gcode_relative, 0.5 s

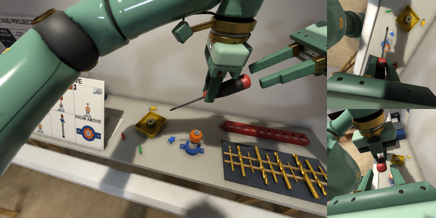R 412 -159 395, 0 82 -57, 100 1 1, 48. L 412 -66 337, 1 2 -100, 100 0 1, 26. Base. Camera 146 13 525, 72 9 -69, 12 -99 0

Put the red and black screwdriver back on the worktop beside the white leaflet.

T1 G91 G1 X0.0 Y-0.3 Z0.0
T2 G91 G1 X0.0 Y0.0 Z0.0 A0.0 B0.0 C0.0 S0.0
M100 (base) 1.8 -76.4 -3.5
